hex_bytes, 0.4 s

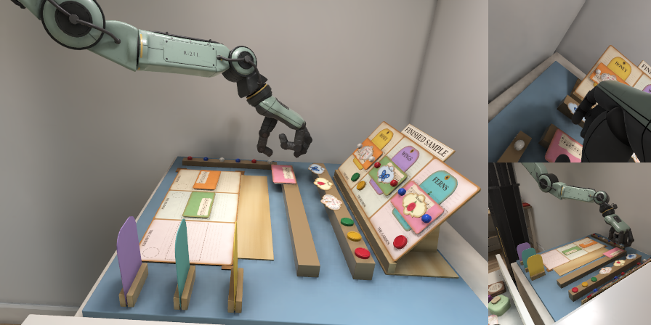R 115 302 812, 1 100 0, 100 -1 -3, 34, tips 21 20 134, 21 93 136, 8 52 90, -13 49 80. Camera 378, 1 37 93, 100 -4 0

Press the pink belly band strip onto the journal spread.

7EF7E1976800800800B43800800800800800800800800800800800800
